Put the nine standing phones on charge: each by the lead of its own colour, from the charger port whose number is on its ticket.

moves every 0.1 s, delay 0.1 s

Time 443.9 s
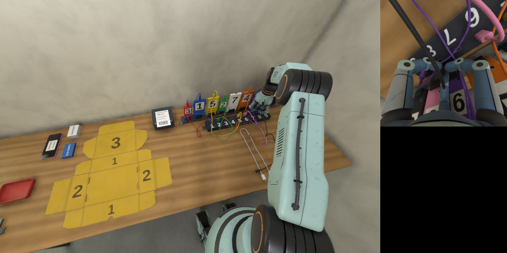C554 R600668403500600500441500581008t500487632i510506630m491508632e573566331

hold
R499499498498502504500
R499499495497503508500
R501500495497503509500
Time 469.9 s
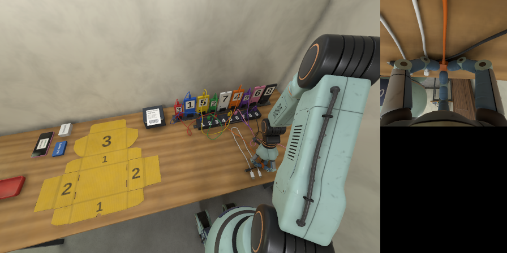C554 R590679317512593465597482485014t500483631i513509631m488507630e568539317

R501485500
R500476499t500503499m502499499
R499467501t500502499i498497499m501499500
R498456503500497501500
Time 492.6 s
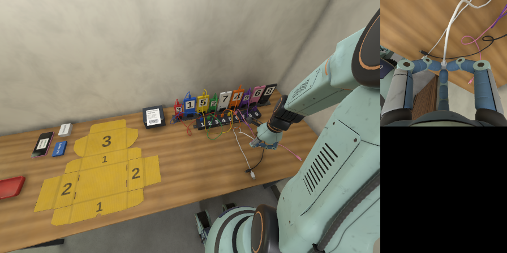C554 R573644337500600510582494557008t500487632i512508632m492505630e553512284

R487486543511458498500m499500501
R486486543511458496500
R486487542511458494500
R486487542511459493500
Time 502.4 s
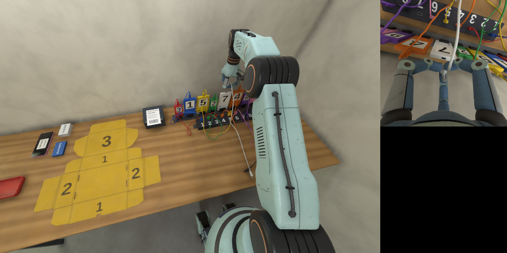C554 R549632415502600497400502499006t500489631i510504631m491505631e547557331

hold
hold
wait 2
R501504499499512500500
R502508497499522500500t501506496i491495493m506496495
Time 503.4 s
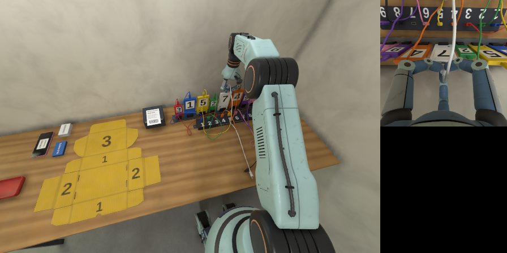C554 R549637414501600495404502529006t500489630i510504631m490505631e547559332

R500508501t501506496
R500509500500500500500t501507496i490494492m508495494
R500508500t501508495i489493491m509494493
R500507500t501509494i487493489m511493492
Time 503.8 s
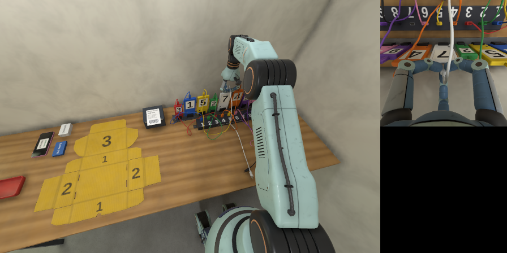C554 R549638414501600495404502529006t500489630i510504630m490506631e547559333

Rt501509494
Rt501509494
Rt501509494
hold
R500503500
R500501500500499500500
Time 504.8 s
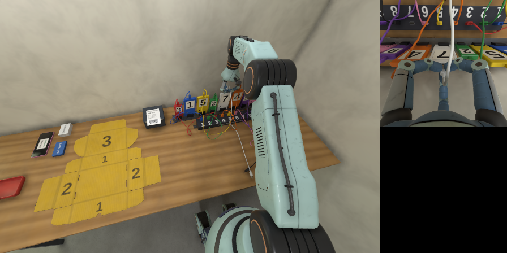C554 R549639414501600496404502528006t500489630i510504630m490505631e547559333

R500511500499500500500
hold
Rt500508495i488494491m514493490
hold
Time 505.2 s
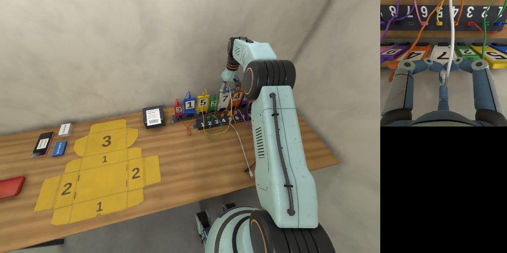C554 R549640414501600495404502528006t500489630i510504630m490505631e547560333

hold
R500502500
R500500500i488494492m513493491
R500499500t500503498i496498497m505497497
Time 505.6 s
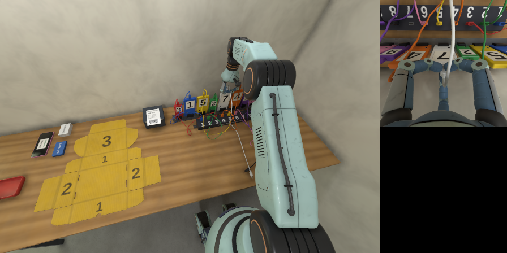C554 R549640414501600495404502528006t500489630i510504630m490505631e547560332

Rt500499500i501500500m499500500
Rt500496500i503502500m497502500
hold
hold
Rt500498500i502501500m498501500
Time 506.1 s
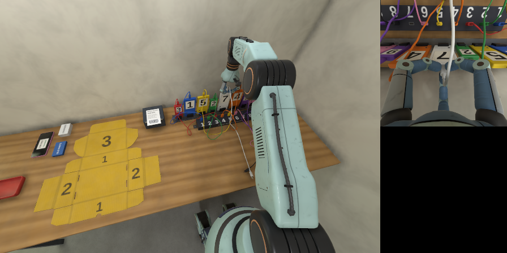C554 R549640414501600495404502528012t500485630i513506630m487507631e547560332

Rt500498501i502502501m498501501
Rt500498502i502502502m498501501
R500499500501500500500t500498502i502502502
R500497499503500500500m499501501
R500494499504500501500i501501501
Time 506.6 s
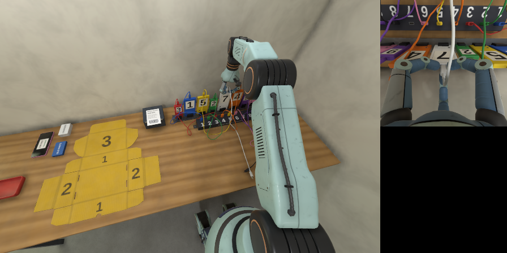C554 R549639413501600497404502528018t500483632i515508632m485508632e547558331

R501492499503500501500t500505501i496498501m504498501
R501494500502500500500t500505500i496498500
Rt500505500i495498500m504498500
Rt500505500i495498500m505497500
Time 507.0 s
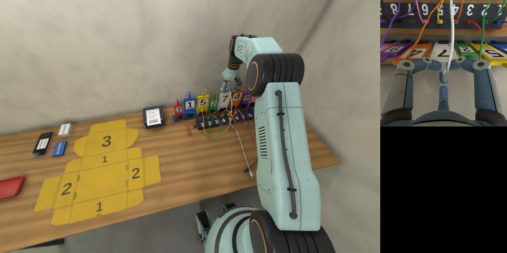C554 R549637414500600500404500528009t500488632i511506633m488507633e547554330

R500501500t500504500i495498500m505497499
Rt500499500i498499500m500500499
R500502500t500506494i490494491m511494491
R500503500t500514488i481489481m520489481
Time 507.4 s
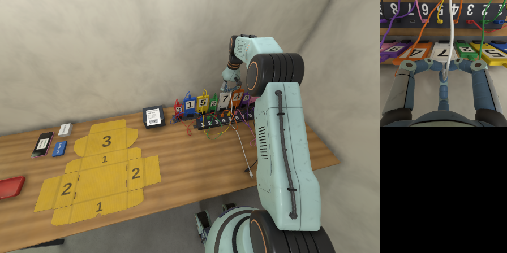C554 R549637414500600500404500528006t500489632i509505633m489506633e547554330

Rt500516488i480489480m521488480
R500502500t500514490i481489482m520489482
R500503500t500516488i479488479m522487479
R500506500t500518486i477486476m524486476
R500509500t500518485i476486474m525486474
R500513500
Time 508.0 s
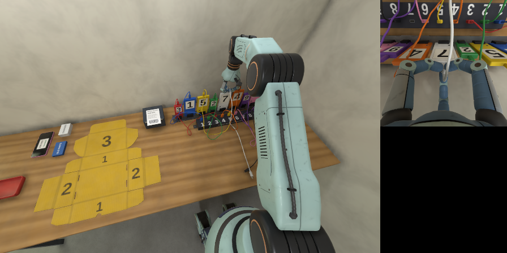C554 R549638414500600501404500528005t500490631i509505632m490506632e547554330

R500516500
R500514500
R500511500t500514489i480488482m520488482
R500510500t500505497i492495495m508495495
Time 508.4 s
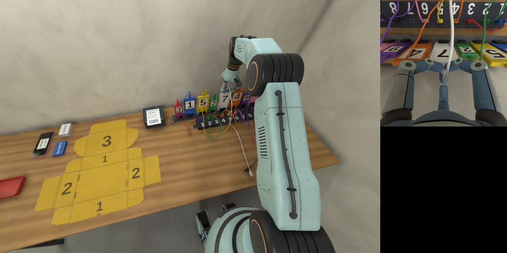C554 R549638414500600501404500528006t500490631i509505631m490506631e547554330

Rt500499500i500500501m500500501
R500509500t500497500i502502500m498502500
R500505500t500495500i504503500m496503500
R500500500t500492501i507504500m495503500
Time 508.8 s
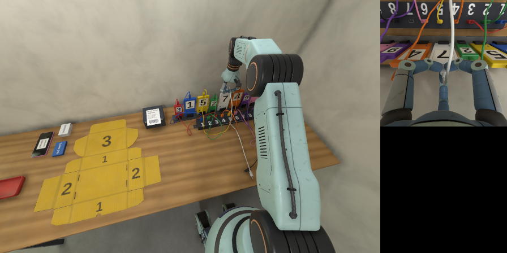C554 R549640413500600500404500528010t500487631i511506632m488507632e547555330

R500497500t500494502
Ri504502501
Ri501501501m499500501
hold
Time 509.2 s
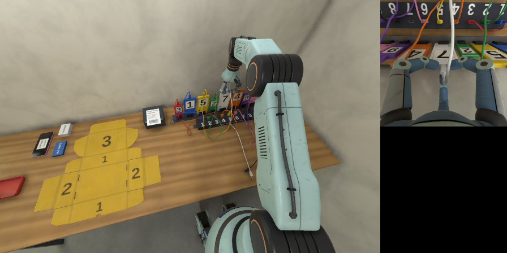C554 R549639414500600500404500528021t500481633i516509633m484509632e547555330

hold
R500487500
R500473500
R501465497
R502464492
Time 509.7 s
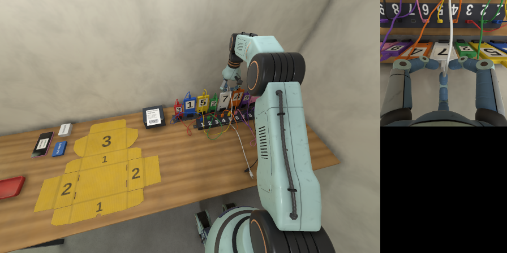C554 R549631413500600500404500528021t500481633i516510633m484509633e547551328

R504467478499500500500
R506470463499502500500
R507479453499512500500
R508488448498523499500t500498500i502501500m498501500
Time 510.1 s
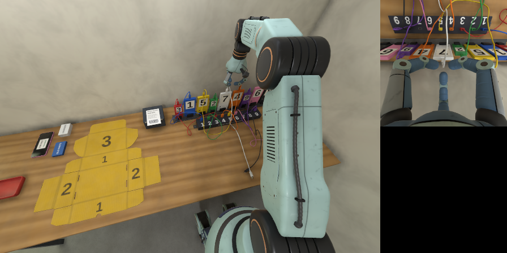C554 R551618402500600500405500531021t500481633i516510633m484509633e548534315

R507499451497534499500
R506507456496542498500
R506511459496546497500m499501500
R506512460496547497500
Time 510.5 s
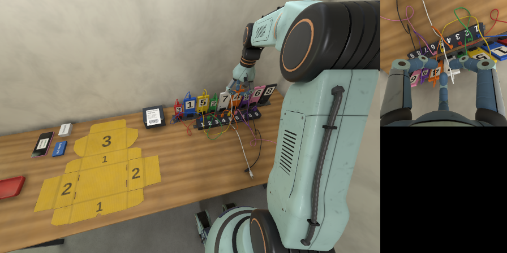C554 R554618381501600496435504575025t500479633i518510633m482510633e548522303

R505511461497546497500
R505512461497547496500
R505512461498547495500
R506512461498547495500
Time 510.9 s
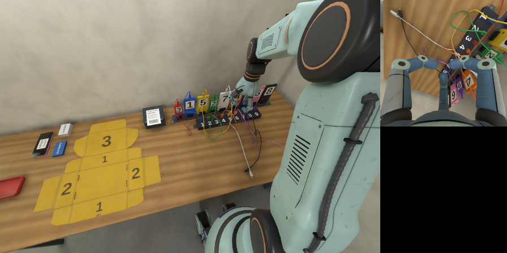C554 R557624361502600492508508599026t500479633i518511633m482511633e548517294

R506511462498546495500
R506511462498546494500
R505512461499547493500
R505512460499548493500
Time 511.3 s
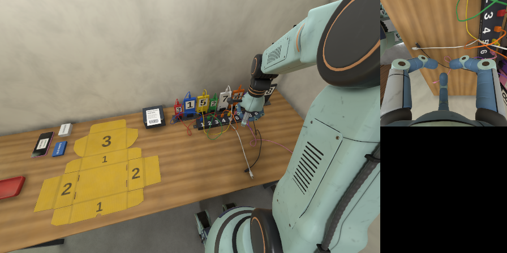C554 R559629347503599488564507576026t500479633i518511633m482511633e548512286

R505511461499547494500
R506511462499546493500
R506512462499546493500
R505511464499544493500
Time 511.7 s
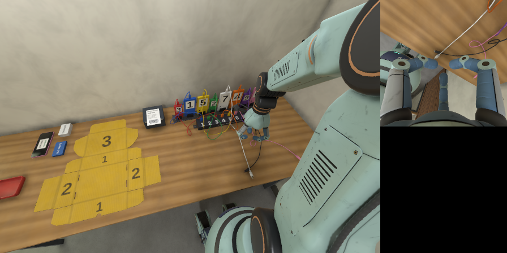C554 R561634329503599486599499516026t500479633i518511633m482511633e548509280

R504508471499536494500
R503506480499525495500
R501503490499513497500
R500501497500504499500
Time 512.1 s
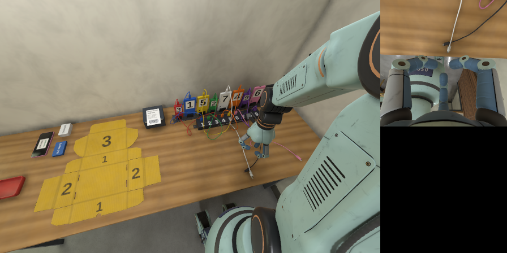C554 R563638318504598483595491470026t500479633i518511633m482511633e548508277

R500500500
hold
B499500500
B492496500
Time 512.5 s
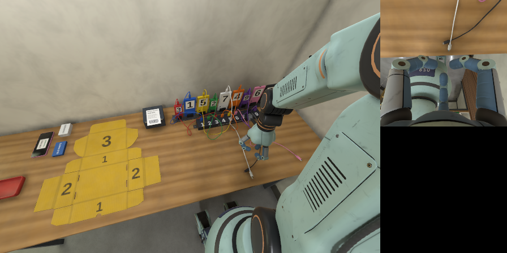C554 R563638318504599483594491468026t500479633i518511633m482511633e548508276

B479489499
B470485499
B470485499
B481490500
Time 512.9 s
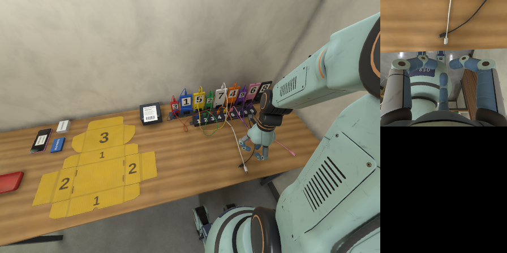C554 R563638318503599483595491469026t500479633i518511633m482511633e547509278

hold
hold
hold
hold
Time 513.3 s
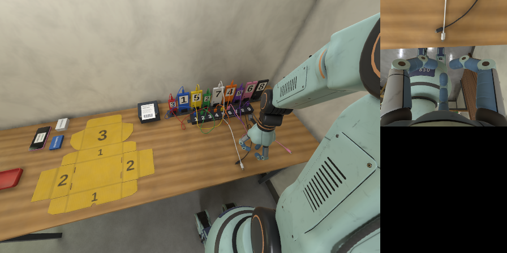C554 R563638318504598483594491468026t500479633i518511633m482511633e548508276

hold
hold
hold
R500513500
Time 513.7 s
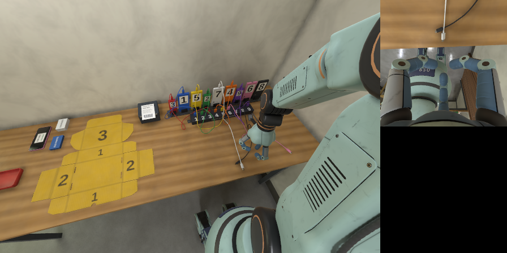C554 R563638318504599483594491469026t500479633i518511633m482511633e548508276

R501528499
R501538499499500500500
R500543499
R500544499
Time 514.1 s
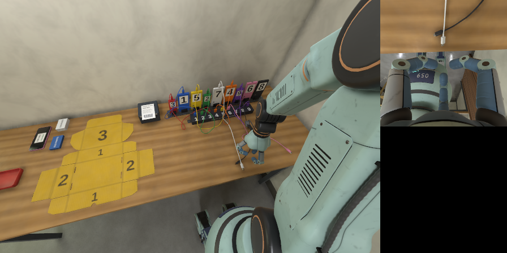C554 R563655317504598482594491469026t500479633i518511633m482511633e550515290

R500543499
R500538499501500500500
R500530499
R500516499
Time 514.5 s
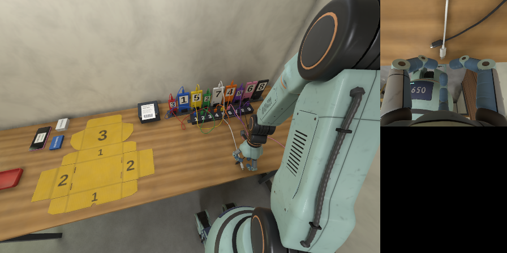C554 R563669317504598482594491469026t500479633i518511633m482511633e553525305

hold
hold
hold
R500507495490503499500
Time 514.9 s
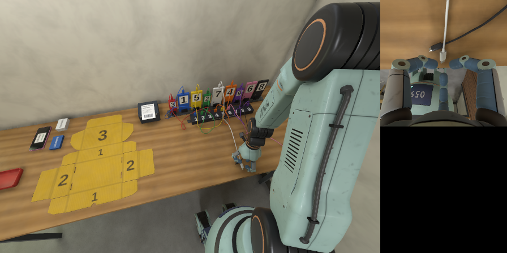C554 R563670317504598481594490468026t500479633i518511633m482511633e553525306

R500513490480504497500
R500515490478503496500
R500514492482502496500
R500513496489501497500
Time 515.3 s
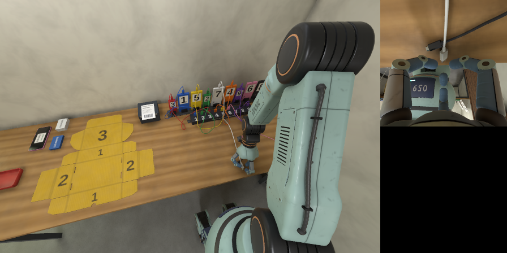C554 R563676312507589455592477469026t500479633i518511633m482511633e553537318

R500511502
R499506506
R498502509
R498500511
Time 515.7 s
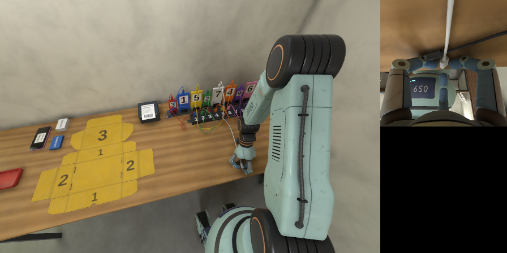C554 R563678315508588452592475469026t500479633i518511633m482511633e552541321

R499500510
R500500508503500501500
R500500506507501502500
R501500502510500502500
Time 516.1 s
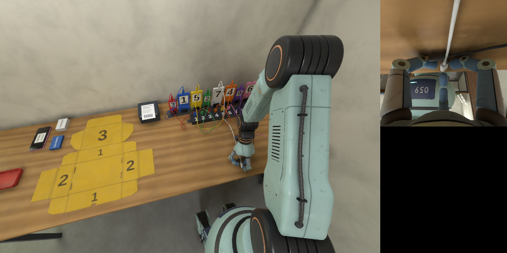C554 R563679318506590457592478468026t500479633i518511633m482511633e552540320

R501501500512500501500
R499501499512500501500
R498501499512500502500
R497501499512500502500
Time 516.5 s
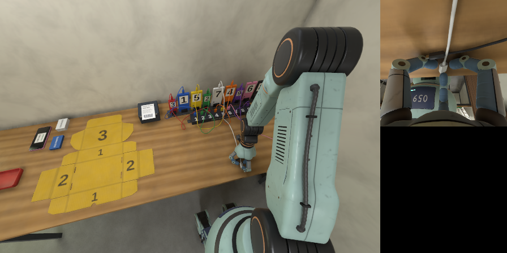C554 R562679319504596473592486465026t500479633i518511633m482511633e553535316

R496501499511500502500
R497501499507500501500
hold
hold
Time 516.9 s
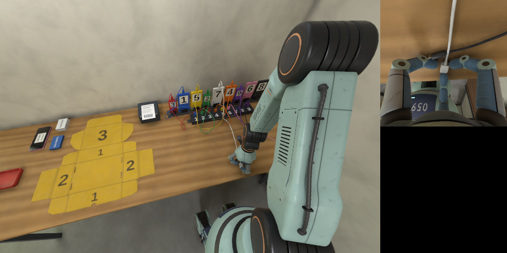C554 R561680319503599484593491463026t500479633i518511633m482511632e553533314

hold
hold
R501501499498507500500
R501502499496513500500t500505500i496497500m504497500
R501503498497510500500
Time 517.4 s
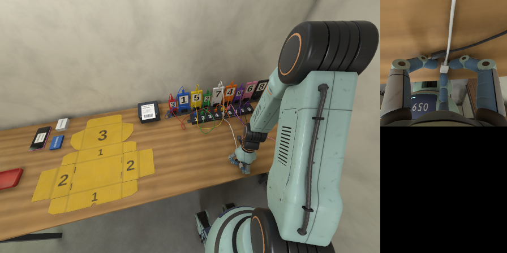C554 R561680318502598482590491457025t500479633i518511633m482511632e554534315

R501502498t500501500i499499500m500499500
Rt500500499i498499498m502499499
R500502499t500501498i496499497m503499498
hold
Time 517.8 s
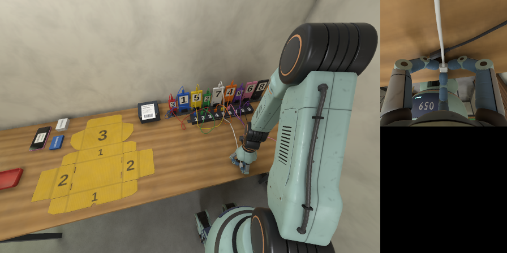C554 R562680318500598480587490452019t500482632i515508632m484509631e555534315

Rt500503499i496498498m504498499
hold
hold
hold
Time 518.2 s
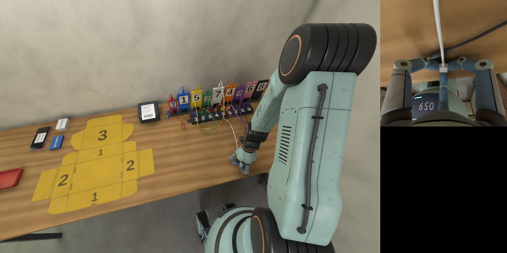C554 R561680318500598480587490452016t500483631i514508631m486508630e555534315

R500493500i497497499
R500483500
R500473500m501499500
R500466501499500500500i498498499
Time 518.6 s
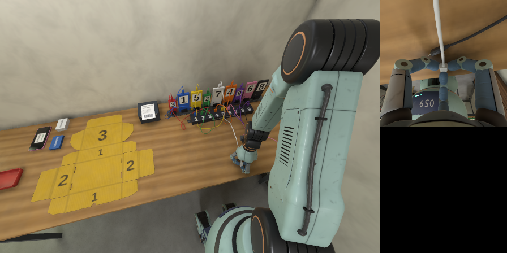C554 R561675317500598480587490452016t500483632i514508632m487508631e554529310

R502455505500497501500
R504449510502493502500i498497498
R507456522505483505500t500503499m502499499
R511470534508473507500i497496498
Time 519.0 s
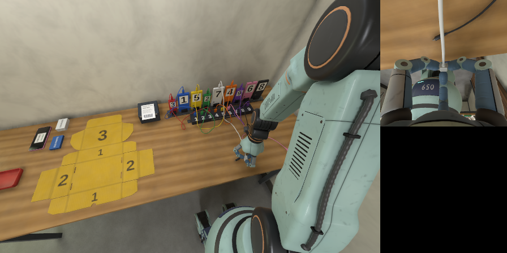C554 R563654323499599484593495464016t500483632i514508632m487507631e552516294

R514482541509467507500
R514489542510465506500
R513491542511464505500
R514491541511464503500
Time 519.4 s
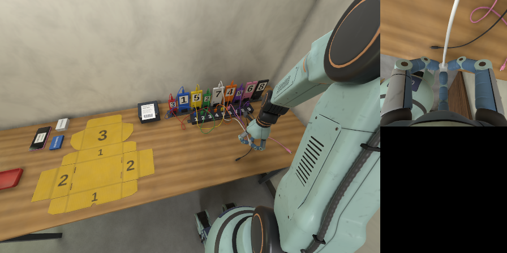C554 R568648338496600495600505507016t500484632i514508632m487507631e554517294

R514492541511464502500
R514492541512463501500
R514492541513463499500
R513491542513462497500
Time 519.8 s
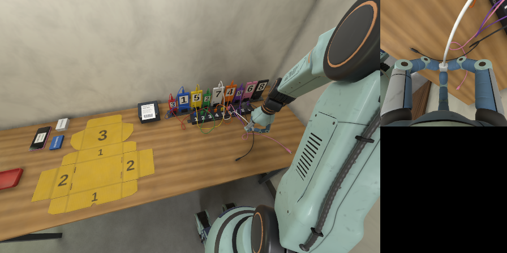C554 R575644359492599510577500564016t500484632i514508632m487507631e558519298

R513491542513462496500
R514491542513462495500
R514491541513462494500
R514491541514462492500
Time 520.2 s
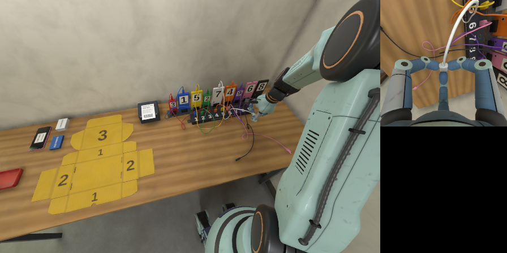C554 R580640378489597523530481594016t500484632i514508632m487507631e561524303

R514491541514462490500
R513492541514462489500
R513492542515463488500
R514491542515463487500
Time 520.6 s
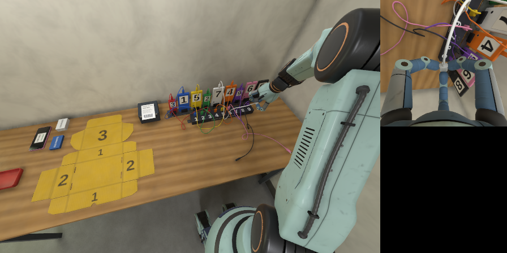C554 R586636394488593534480464591016t500484632i514508632m487507631e565529309

R514491541515463485500
R513492541516464483500i497495497
R513492542516465482500
R513493542516466481500
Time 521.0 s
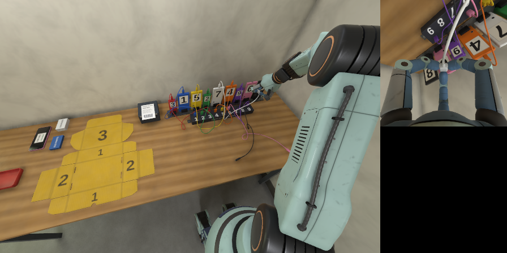C554 R591633412486587547429458556015t500483632i514508632m487507631e570537315

R508500542513472484500
R503507542510481488500
R497513537506490493500
R494515528
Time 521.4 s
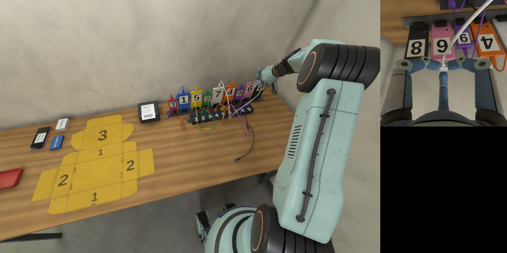C554 R594634432485581556406470519015t500483632i514507632m487507631e573550323

R496511515
R498504505t500503498i498497498m500499500
Ri498498498m499500500
hold
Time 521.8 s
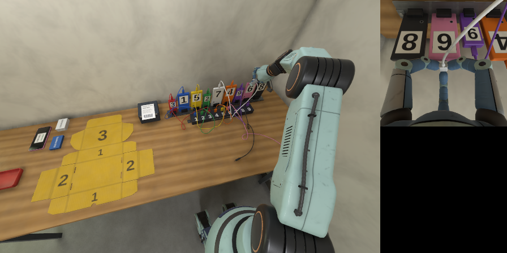C554 R593637436485581557406470518016t500484632i514508632m487507631e573554326

Rt500502499
R500501500m501500499
R500505500499500499500m502500499
R500510500498500499500
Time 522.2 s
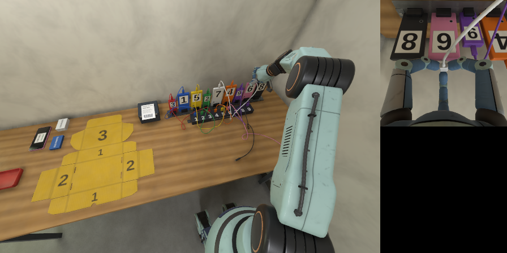C554 R593637436486581556406471519016t500484632i514508632m486508631e573555326

R499510501i497497498m502499499
R500508501499500500500i498497498
R500505499t500501500i499499500m501500500
R501504498t500499500i501501500m499501500
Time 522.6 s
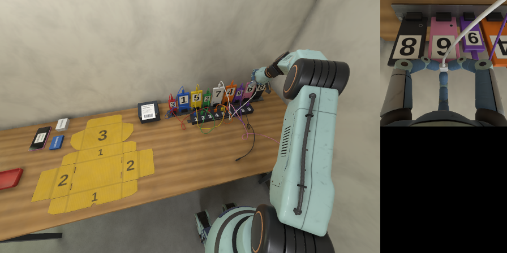C554 R593640437486582555406472519016t500484631i514508631m486508631e573557327

R501504498t500497500i502501500m498501500
R500505497501500500500
R500504498505500502500
R500504499509500503500t500501500m500501501
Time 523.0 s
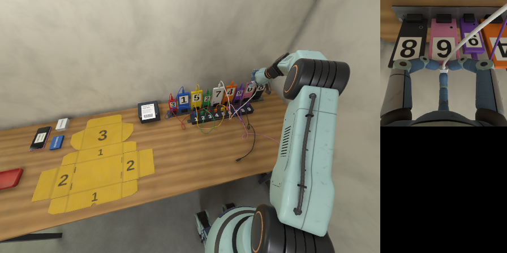C554 R593641436485580558406470518022t500481632i516509632m483509631e573556326

R500503500512500503500t500503500i497498499m503499500
R500503501512500503500t500504499i496498498m504498499
R501501501508500502500
hold
